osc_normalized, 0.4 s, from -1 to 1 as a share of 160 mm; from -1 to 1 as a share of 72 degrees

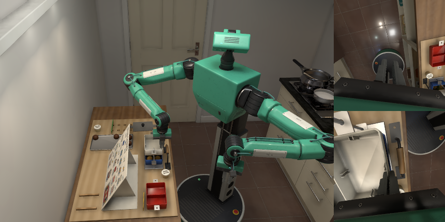R 391 -139 135, 0 -1 -100, -83 55 0, 3. L 438 401 342, 0 0 -100, 55 -83 0, 14. Base. Camera 1185 878 1308, -52 -64 -57, -78 62 2

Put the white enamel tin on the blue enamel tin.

[-0.003, 0.001, -0.176, 0.000, 0.000, 0.000, 1.00, 0.000, 0.000, 0.000, 0.000, 0.000, 0.000, 0.74, 0.000, 0.000, 0.000]
